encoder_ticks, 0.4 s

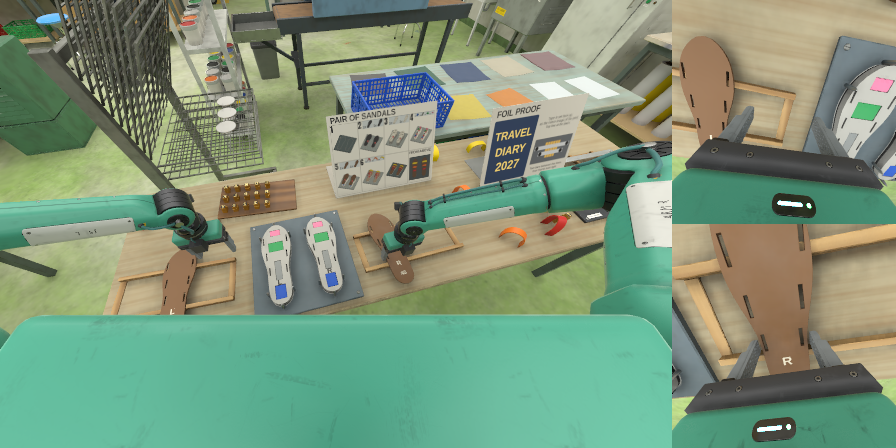R joints 84 41 -125 113 67 -57 64, 450 -198 828, 0 0 -100, 28 -96 0, 73. L joints 92 70 -124 122 -108 63 -110, 424 358 901, 0 0 -100, 23 -97 0, 86. Torso joints 729. Base. Head 0 57. Camera 125 1 1507, 55 0 -84, 0 -100 0
3000,2513,630,3339,2811,1398,2782,73,3094,2844,642,3440,819,2767,797,86,729,0,0,2048,2048,2694

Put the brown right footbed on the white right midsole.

3010,2517,635,3351,2821,1387,2781,62,3094,2844,642,3440,819,2767,797,86,730,0,0,2048,2048,2694
